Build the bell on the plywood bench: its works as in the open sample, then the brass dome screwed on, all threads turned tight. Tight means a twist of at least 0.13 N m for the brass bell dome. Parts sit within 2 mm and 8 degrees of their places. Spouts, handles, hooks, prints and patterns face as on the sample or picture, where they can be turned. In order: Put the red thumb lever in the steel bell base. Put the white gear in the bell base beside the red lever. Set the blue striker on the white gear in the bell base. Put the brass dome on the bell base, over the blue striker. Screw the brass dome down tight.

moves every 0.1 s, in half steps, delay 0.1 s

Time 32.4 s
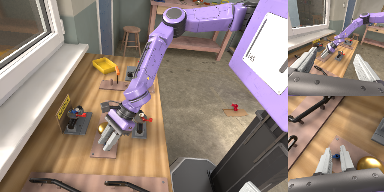C540 R475631332453577457433500574023e532545420 L531565271457510590590505543094e635535225

hold
hold
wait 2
R503476504500504500500
R507448508500506500500
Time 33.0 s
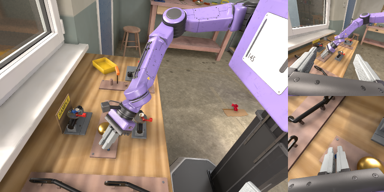C540 R475630331453577457433500574010e532545421 L531565271457510590590505543094e635535225

R520418522500512500500
R535408536501514498500
R551410552501516498500
R565422564501518498500
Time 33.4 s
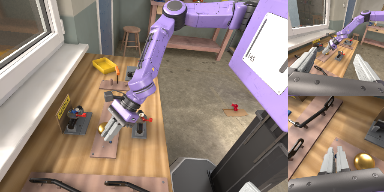C540 R478619334450577460437500578010e531538426 L531565271457510590590505543094e635535225

R575442574500518500500
R583460581500518500500
R585480585500518500500
R585496585501518498500
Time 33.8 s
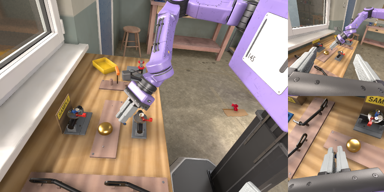C540 R489608346446577465445500584010e535530440 L531565271457510590590505543094e635535225

R572516572501516498500
R553528553501512498500
R531526531
R514516512500504500500
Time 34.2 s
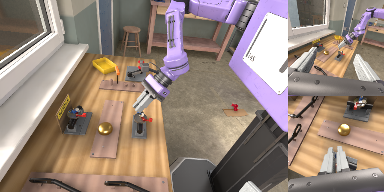C540 R502609359444577470453500588010e540529450 L531565271457510590590505543094e635535225

R504506505
hold
hold
R500500500
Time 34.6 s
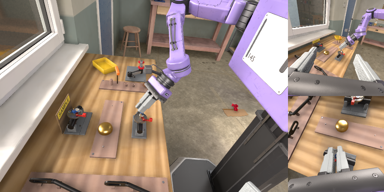C540 R504611360443577471455500589010e541531451 L531565271457510590590505543094e635535225

R500502500
R498506499
R498510499
R500512500
R500514500
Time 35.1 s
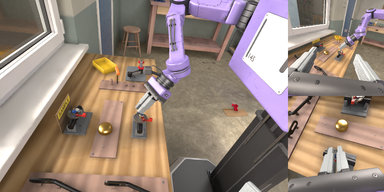C540 R504612360443577471455500589010e541531451 L531565271457510590590505543094e635535225

R502516501
R502520501
R498502499
R500502500
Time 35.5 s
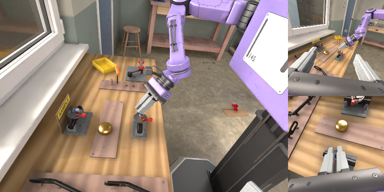C540 R504612360442576470455500589010e541532451 L532565271457510590590505543094e635535225

hold
hold
hold
hold
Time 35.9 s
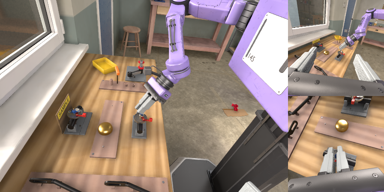C540 R503612360443577471455500589010e541531451 L531565271457510590590505543094e635535225

hold
R502500501
hold
R502504501
R500506500
R500510500
R500514500
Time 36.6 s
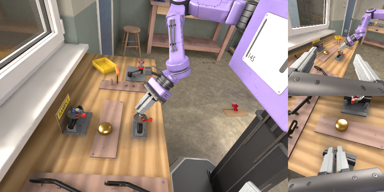C540 R504612360443577471455500589010e541531451 L531565271457510590590505543094e635535225

R500514500
R500514500
R500512500
R500514500
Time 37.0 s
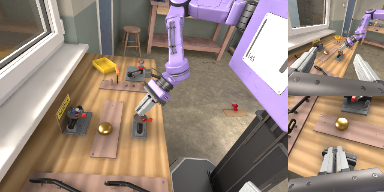C540 R504615360443577471455500589010e540533450 L531565271457510590590505543094e635535225

R500514500
R500514500
hold
hold
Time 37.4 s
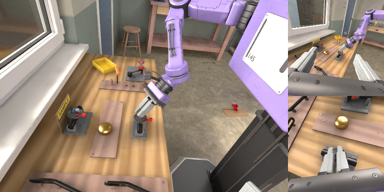C540 R504617360443577471455500589010e540534450 L531565271457510590590505543094e635535225

hold
hold
R500500500500500500510
hold
